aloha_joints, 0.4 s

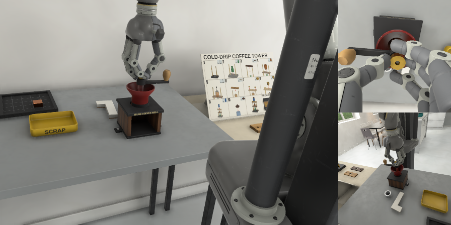R joints -14 18 25 99 -29 77 -86, 485 294 203, 0 0 -100, -27 96 0, 19, tips 0 -17 174, 30 2 172, 0 25 179, -30 2 172. Torso joints 668. Camera -401 409 491, 88 -21 -43, -19 -98 9
[-0.246, 0.307, 0.433, 1.736, -0.514, 1.336, -1.501, 0.13, 0.000, -0.017, 0.174, 0.030, 0.002, 0.172, 0.000, 0.025, 0.179, -0.030, 0.002, 0.172, 0.668]

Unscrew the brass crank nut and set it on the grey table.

[-0.151, 0.325, 0.559, 1.733, -0.565, 1.338, -2.273, 0.03, 0.000, 0.007, 0.162, 0.030, 0.002, 0.172, 0.000, -0.004, 0.168, -0.030, 0.002, 0.172, 0.668]
